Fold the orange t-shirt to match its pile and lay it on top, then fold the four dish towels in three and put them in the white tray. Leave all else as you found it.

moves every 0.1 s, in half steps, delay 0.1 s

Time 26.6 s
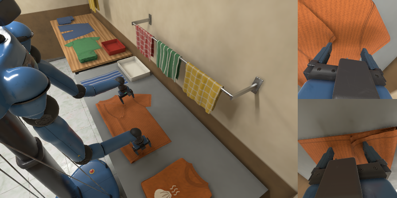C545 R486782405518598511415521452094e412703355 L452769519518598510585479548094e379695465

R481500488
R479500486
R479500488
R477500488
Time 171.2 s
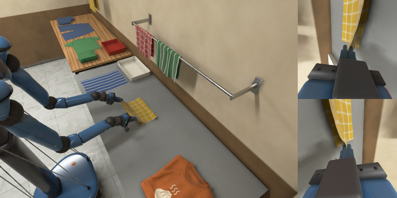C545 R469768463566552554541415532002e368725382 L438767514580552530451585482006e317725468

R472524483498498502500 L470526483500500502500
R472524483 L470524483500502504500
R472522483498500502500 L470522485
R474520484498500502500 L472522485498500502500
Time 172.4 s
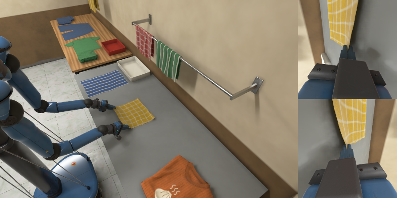C545 R455779454564555553543417536002e358727374 L423779505578555528448583481006e304727463

R500500500500500502500
hold
hold
hold
hold
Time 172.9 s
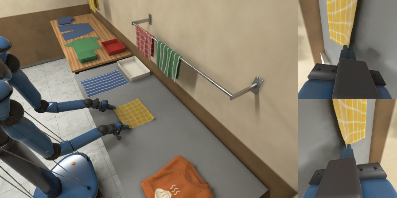C545 R455779454564556553543417535002e358727374 L423780505578556528447583481006e304727463

R498504500 L500502498
R498508498498500500500 L498506498498502502500
R496510498 L498508498
R496508498498500502500 L498506498
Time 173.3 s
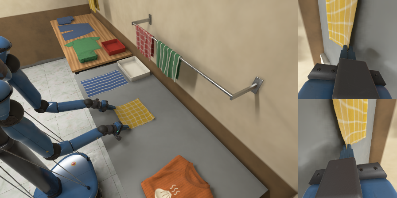C545 R455781454564556553543417536002e358727374 L423781505578557527447582481006e304727463

L498504498500500502500
hold
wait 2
R500500500500500500520 L500498500500500500516
hold
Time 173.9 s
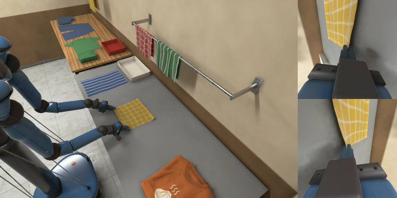C545 R454781454563557553544418536002e358727374 L422781505577557527446582481006e304727463

hold
hold
hold
hold
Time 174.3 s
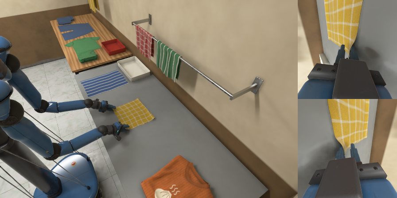C545 R454781454563557552544418536022e358727374 L422781505577557527446582481022e304727463

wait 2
R500498500 L500498500
hold
R500498498 L500498500
R498498498 L498498498
R496498496498500502500 L496498496
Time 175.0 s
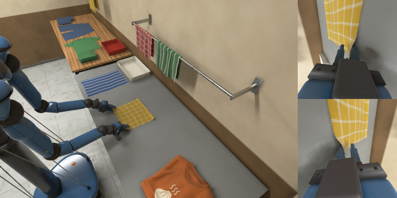C545 R454781454563557552544418536022e358727373 L422781504577557527446582481022e304727463

R485498491 L487498493498500502500
R477498486496498502500 L477498488498500504500
R470498483494498505500 L470496485499502506500
R468494481495498507500 L468494483497502508500
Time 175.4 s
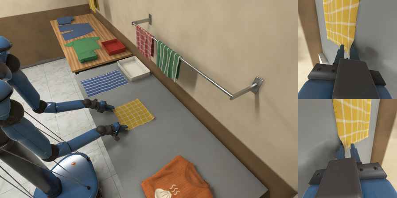C545 R450781451561560551546420539022e354727371 L418780502576560526443580481022e299728462

R468494479493498509500 L470494485495502511500
R472492483491500511500 L475492486495502514500
R477484486487500515500 L479484488494500521500
R481474486482500522500 L481476490492500525500
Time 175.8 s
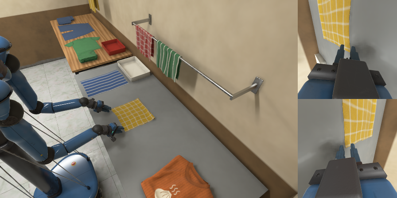C545 R443778447555569547552428545022e351728368 L412778499569569522434572478022e296728461

R483466486478500526500 L483466492491500529500
R483462486478500526500 L483460492489500533500
R483460486478500524500 L485460493489500531500
R485460487480500522500 L487462495491502529500
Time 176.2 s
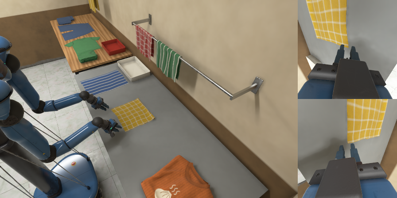C545 R439770444540585534564447555022e355727371 L408770497551584517420553474022e302727463

R487458489482498520500 L487460495492502527500
R487458489484498520500 L487458495492500523500
R487458491486500517500 L489458495492500521500
R489458493487500515500 L492458497494500519500
